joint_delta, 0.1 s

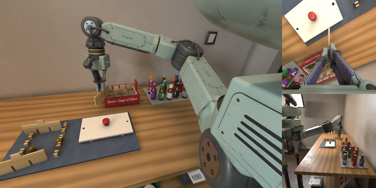R joints 18 106 -77 89 -73 102 -76, 688 252 145, -1 0 -100, 49 87 -1, 3. Torso joints 619. Base. Camera 131 222 418, 83 -24 -50, -26 -97 3

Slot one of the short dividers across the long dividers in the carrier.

R501500488437482504337497 B500500500
